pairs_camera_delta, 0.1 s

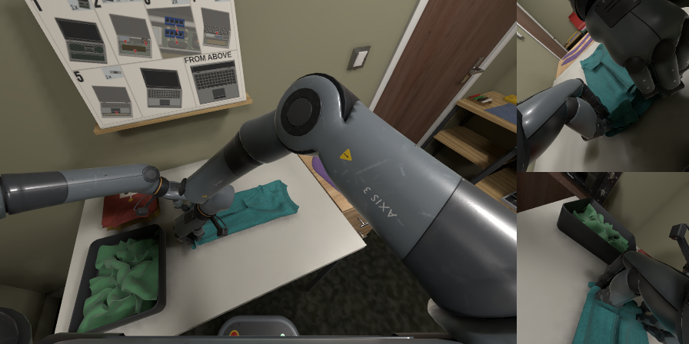R -211 218 626, -4 66 75, -97 16 -19, 2, tips 16 36 124, 24 53 125, 6 54 126, -13 49 121. L -241 132 707, 3 65 76, -95 25 -17, 1, tips 16 -31 123, 24 -47 124, 6 -48 125, -13 -48 121. Base. Head 0 49. Camera 639, 0 -66 -75

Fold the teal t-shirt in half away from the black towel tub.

R: position x=+4 y=-8 z=-9 rotation rx=-0.1 ry=+0.0 rz=+0.0 grip=-2 thumb thumb_x=+7 thumb_y=+39 thumb_z=-20 index index_x=-2 index_y=-21 index_z=-10 middle middle_x=+0 middle_y=-14 middle_z=-7 ring ring_x=+0 ring_y=-2 ring_z=-1 | L: position x=+4 y=-9 z=-8 rotation rx=+0.5 ry=-0.7 rz=+0.7 grip=-1 thumb thumb_x=+5 thumb_y=-35 thumb_z=-15 index index_x=-2 index_y=+20 index_z=-10 middle middle_x=+0 middle_y=+11 middle_z=-6 ring ring_x=+0 ring_y=+0 ring_z=+0 | base forward=+0 left=+0 turn_left=+0.0
